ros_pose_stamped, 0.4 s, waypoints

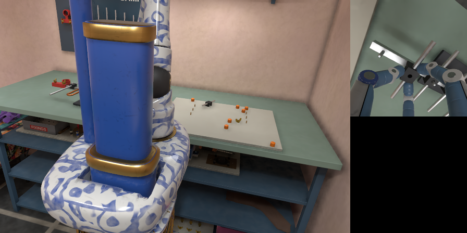R 404 177 112, -2 4 -100, 2 100 3, 25, tips 0 -16 146, 20 12 146, -19 11 147. Base. Camera -657 -236 500, 89 20 -41, 24 -97 6
pose: {position: {x: 0.4035, y: 0.1767, z: 0.1124}, orientation: {x: -0.010, y: -1.000, z: -0.017, w: 0.010}}
gripper: {position: 0.0248}
thumb: {thumb_x: 0.0000, thumb_y: -0.0160, thumb_z: 0.1457}
index: {index_x: 0.0204, index_y: 0.0120, index_z: 0.1460}
middle: {middle_x: -0.0188, middle_y: 0.0105, middle_z: 0.1465}
base: {forward: 0.0000, left: 0.0000, turn_left: 0.000}

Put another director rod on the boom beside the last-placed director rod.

pose: {position: {x: 0.4030, y: 0.1764, z: 0.1022}, orientation: {x: -0.010, y: -1.000, z: -0.018, w: 0.010}}
gripper: {position: 0.0092}
thumb: {thumb_x: 0.0000, thumb_y: -0.0087, thumb_z: 0.1425}
index: {index_x: 0.0086, index_y: 0.0066, index_z: 0.1410}
middle: {middle_x: -0.0063, middle_y: 0.0045, middle_z: 0.1412}
base: {forward: 0.0000, left: -0.0001, turn_left: 0.000}
